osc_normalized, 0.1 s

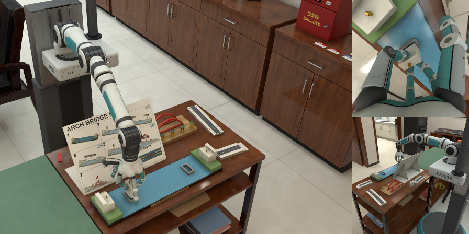R 793 -95 88, -1 0 -100, -1 100 0, 19, tips 0 -19 145, 90 -29 145, 11 13 146, -10 14 145, -90 -29 145. Base. Camera 1851 -708 1310, -64 50 -58, 58 81 5

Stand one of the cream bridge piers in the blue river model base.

[-0.003, 0.000, -0.014, 0.000, 0.000, 0.000, 0.94, 0.000, 0.000, 0.000, 0.000, 0.000, 0.000, 0.000, 0.000, 0.000, 0.000, 0.000, 0.000, 0.000, 0.000, 0.000, 0.000, 0.000, 0.000]
